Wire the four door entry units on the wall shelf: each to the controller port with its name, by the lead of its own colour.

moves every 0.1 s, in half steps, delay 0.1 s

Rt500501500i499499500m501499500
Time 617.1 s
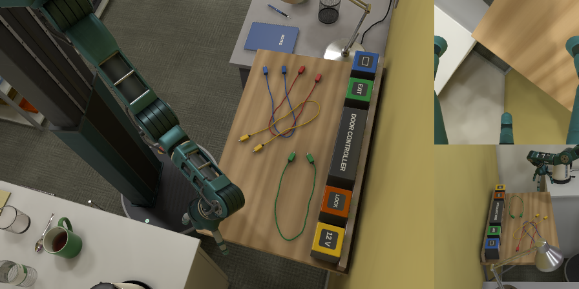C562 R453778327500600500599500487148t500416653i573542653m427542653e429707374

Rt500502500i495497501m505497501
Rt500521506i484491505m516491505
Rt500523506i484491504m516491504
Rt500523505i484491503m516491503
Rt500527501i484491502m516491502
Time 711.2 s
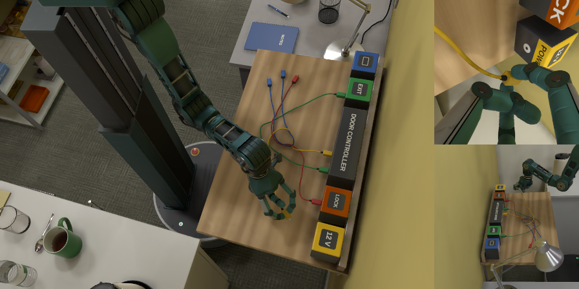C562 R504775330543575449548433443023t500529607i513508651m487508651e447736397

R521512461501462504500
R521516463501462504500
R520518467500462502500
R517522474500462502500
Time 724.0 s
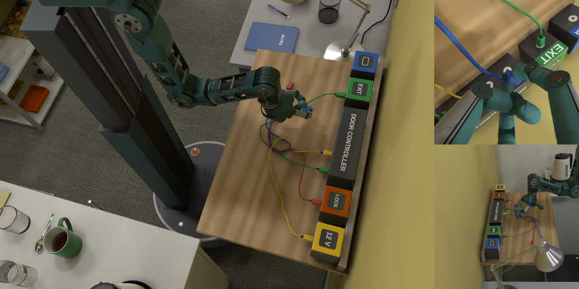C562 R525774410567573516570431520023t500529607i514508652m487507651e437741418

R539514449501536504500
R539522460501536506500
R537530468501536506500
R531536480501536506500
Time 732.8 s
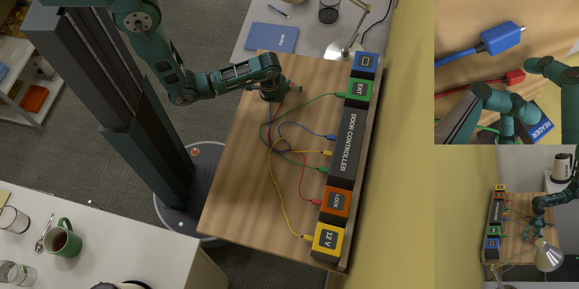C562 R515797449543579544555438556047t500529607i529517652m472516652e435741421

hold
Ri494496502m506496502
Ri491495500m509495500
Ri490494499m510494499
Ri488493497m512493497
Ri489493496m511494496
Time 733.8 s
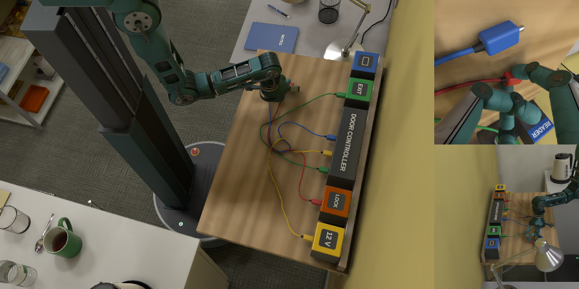C562 R515797449543579544555438556024t500529607i514508651m487507651e435741421

hold
hold
Rt500500499
hold
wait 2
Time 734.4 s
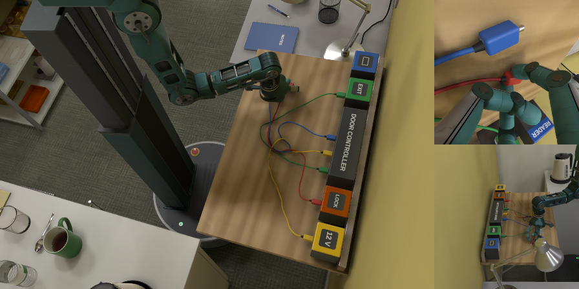C562 R515797449543579544555438556024t500529606i514508651m487507651e435741421

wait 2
R498484500500502498500
R498466498501506496500
R499452496501518496500
R504444491501530496500
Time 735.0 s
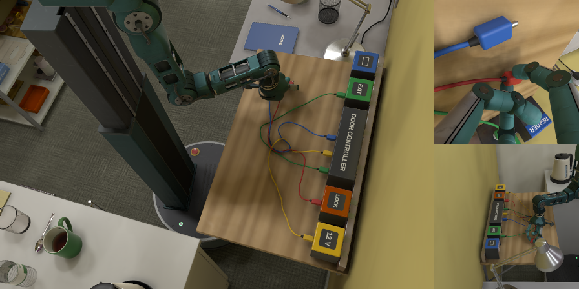C562 R515794449545578543555438555023t500529606i514508651m487507651e434741421

R508442480501534496500
R512446469503536495500
R519456453504536497500
R527468442502538498500
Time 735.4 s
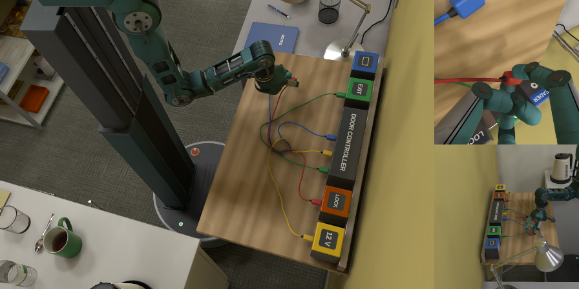C562 R517780443558576530566435537024t500529606i514508651m487507651e433741421

R531480433502538498500
R535488430502536498500
R537494429502536500500
R541498431502538502500
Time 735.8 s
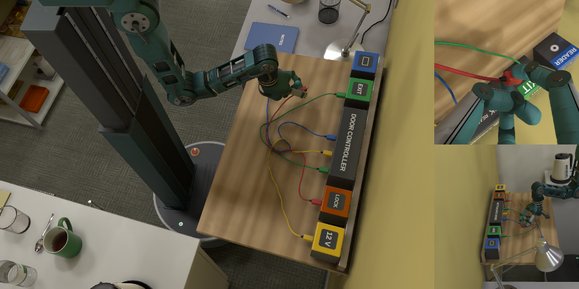C562 R525776428565574514572433517023t500529606i514508651m488507651e438741420

R544502436502538502500
R548506446500536502500
R550512455501536504500
R548518466501536504500
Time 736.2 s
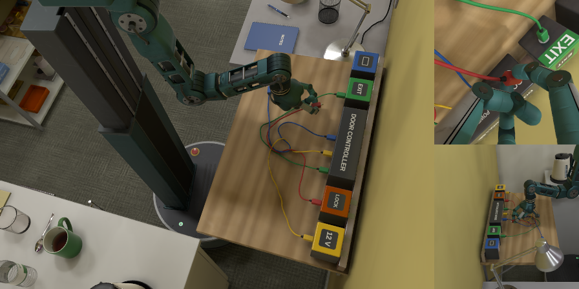C562 R534777415566575497575434496024t500529606i514508651m488507651e448739419

R538530478501536504500
R527538491498534502500
R516540499498526502500
R508536500501518504500
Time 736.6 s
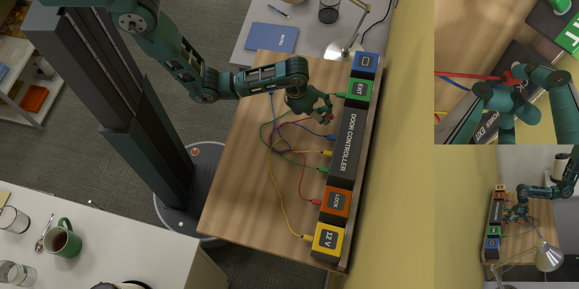C562 R542784410561577481573436477023t500529606i514508651m488507651e455737419

R504522501
R500508500
R498502500500500500500
hold
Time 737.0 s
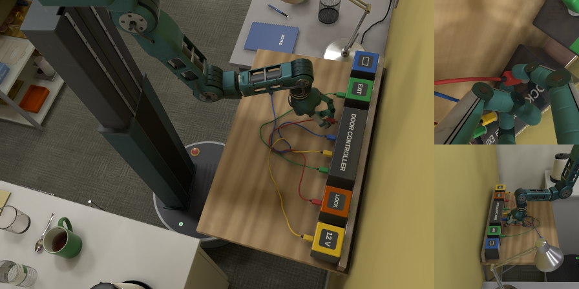C562 R543788410558578478573438472024t500529606i514508651m488507651e456737419

R500498500
hold
R502500498500502502500
R504502497500506502500
R505500497500504502500
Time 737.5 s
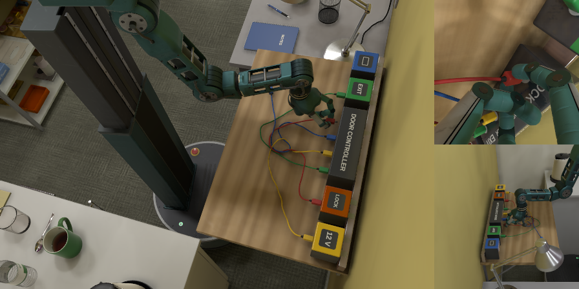C562 R543788410557579477573438471023t500529606i514508651m488507651e457737419

R506500499
R507500496
R509500496
R511498496
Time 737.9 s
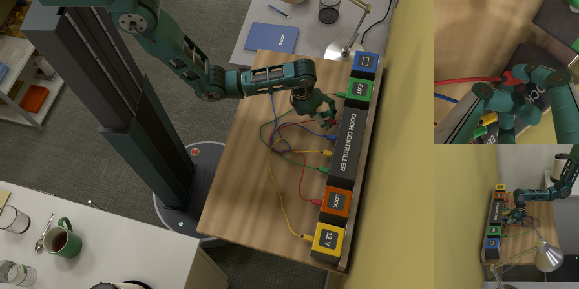C562 R544789409557579477573439470023t500529606i514508651m488507651e458736419

R513498495
R517500493
R519500492
R521498492
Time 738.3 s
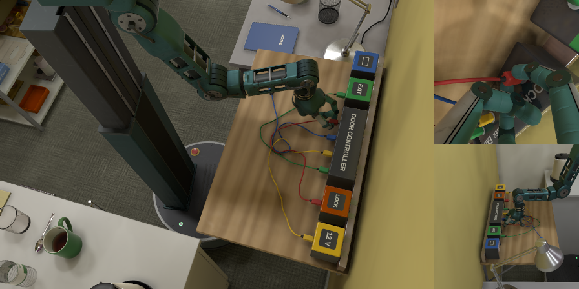C562 R545789409556579477573439470023t500529606i514508651m488507651e461735419

R519500492
R517500493t500500498
Rt500500499
hold
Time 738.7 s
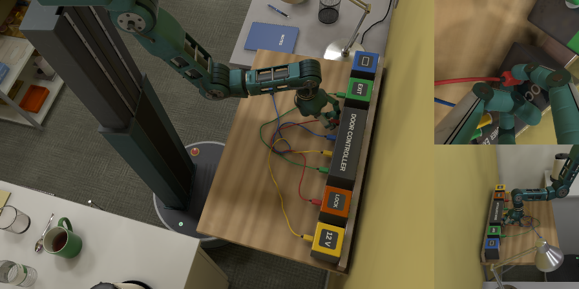C562 R547789409556579477574439470023t500529605i514508651m488507651e462735419

Rt500500501
hold
R509500494t500500502
R504500497
R500500498
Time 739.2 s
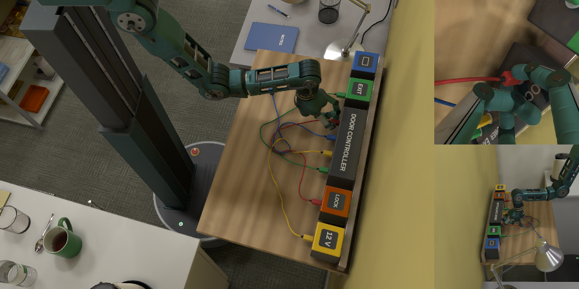C562 R546788409557579477573439470023t500529606i514508651m488507651e462735419

R498500498
hold
R498500500
hold
hold
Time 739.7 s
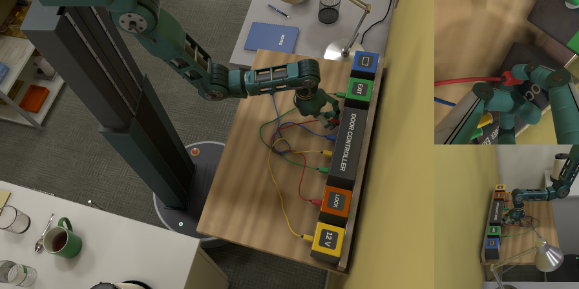C562 R546788409557579477573439470024t500530606i514508651m487507651e460735419

Rt500500499
hold
hold
R498500498t500500501
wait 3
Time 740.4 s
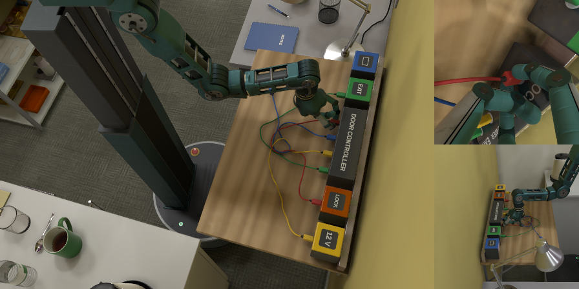C562 R546788409557579477573439470024t500530607i514508651m487507651e460735419

hold
Rt500500498i506504499m494504499
Rt500500499
Ri506504499m494504499
Rt500500501i507504499m493504499
R500498500i510506501m490506501
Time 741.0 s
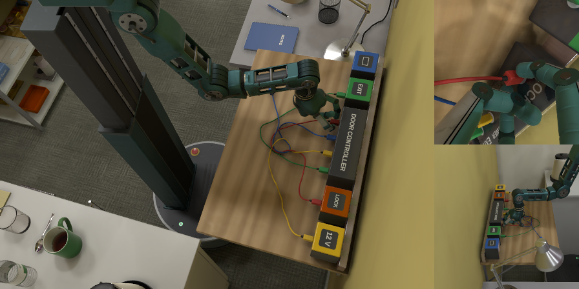C562 R546788408557579476573439470034t500530606i521512650m481511650e460735419

Ri508505502m491505502
hold
Ri501501501
Ri500500501m499501501
Ri500500502
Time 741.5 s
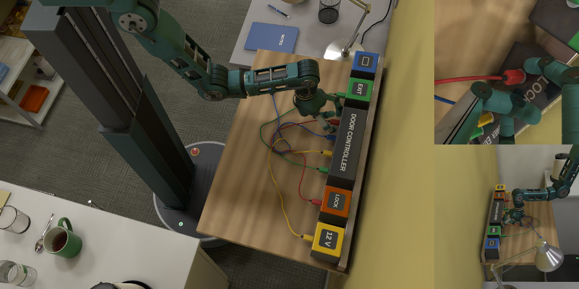C562 R546788409557579476573439470047t500530607i529517652m472516652e460735419

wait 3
Ri501501499
R502502500
R504502499i502501498
Ri503502498
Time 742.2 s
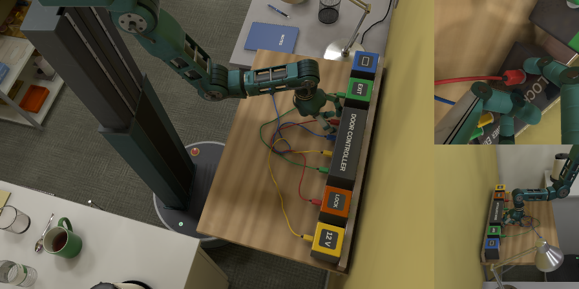C562 R546789409557579477573439470047t500530607i528516652m471517652e460735419

Ri503502499
Ri504502502
Ri502501503
R498490500500498500500i499499503
R494478501500490500500i498499502
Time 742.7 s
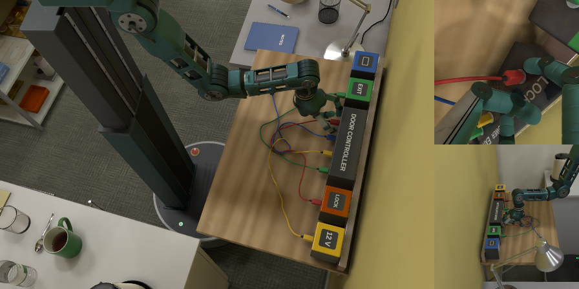C562 R546788409557579477573439470047t500530606i529517652m471517652e460735419

R486470501500480498500i499499502
R478470502500470498500i500500501
R473472507500464498500i501500499
R470474512499462496500
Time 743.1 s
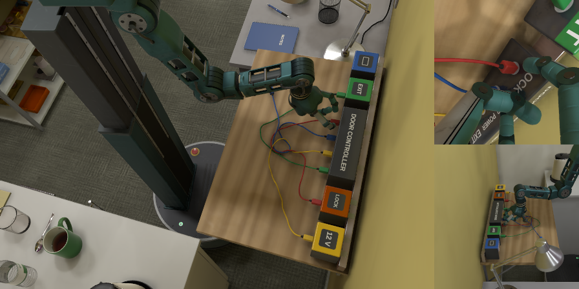C562 R542781410562578489577437486047t500530606i528516654m471517652e455737418

R467478517499462496500
R465482519499462496500
R463486522499462496500
R462488524499462494500
